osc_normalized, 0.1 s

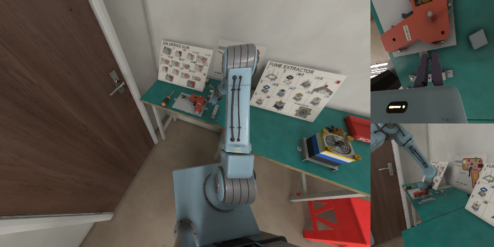R 619 -88 61, 26 43 -86, 84 -54 -2, 8. Head -9 55. Camera 11 174 687, 57 -8 -82, -15 -99 0

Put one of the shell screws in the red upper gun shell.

[0.045, 0.016, 0.027, 0.178, -0.104, -0.009, 0.99, 0.000, 0.000]
